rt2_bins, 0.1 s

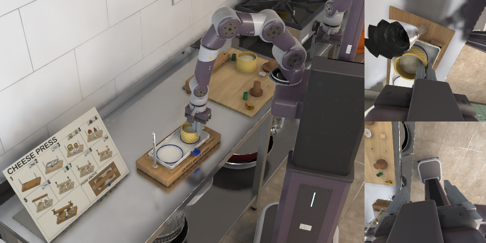R 281 48 300, 0 0 -100, 0 -100 0, 94. L -105 497 94, 0 0 -100, -28 -96 0, 7. Base. Camera -1521 171 1361, 74 20 -64, 27 -96 0

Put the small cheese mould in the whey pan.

0 128 128 128 128 128 128 0 128 128 128 128 129 128 255 128 128 128
